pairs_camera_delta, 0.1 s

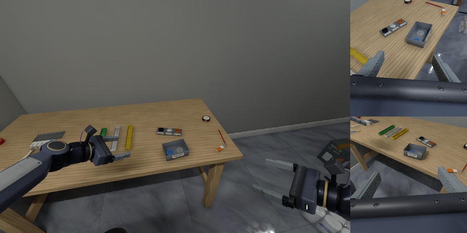R 279 182 450, -67 -6 74, 68 -46 57, 110. L -228 126 603, 57 5 82, 66 56 -50, 92. Camera 682, 0 -82 -57

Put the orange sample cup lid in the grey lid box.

R: position x=+0 y=+0 z=+0 | L: position x=+33 y=-17 z=+33 rotation rx=-5.5 ry=-6.9 rz=-4.2 grip=-6
